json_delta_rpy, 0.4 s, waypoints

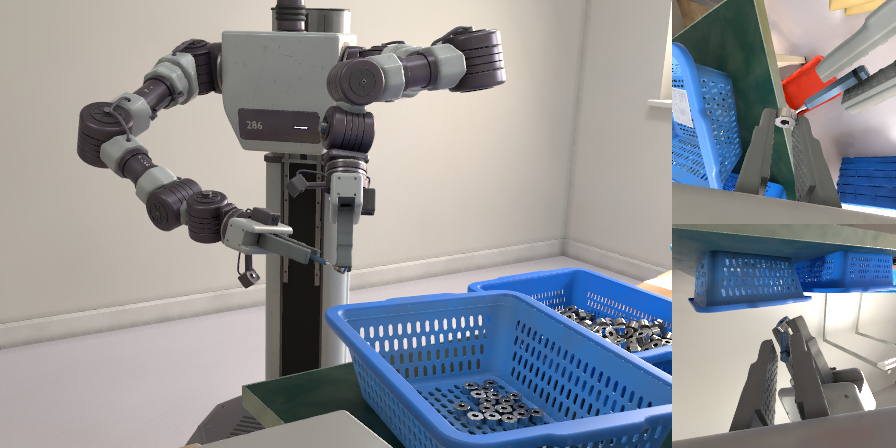R 603 217 123, 35 93 -14, -92 32 -22, 16. L 621 267 112, 46 11 -88, -85 -22 -48, 19. Camera 1730 529 459, -94 -23 -23, -25 97 2

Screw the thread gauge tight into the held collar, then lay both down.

{"right": {"position": {"x": -0.7, "y": 0.8, "z": 0.1}, "rotation": {"roll": -34.0, "pitch": -49.3, "yaw": 24.9}}, "left": {"position": {"x": 0.4, "y": 0.2, "z": 0.7}, "rotation": {"roll": 0.3, "pitch": 0.2, "yaw": -0.3}, "grip": 0.00}}
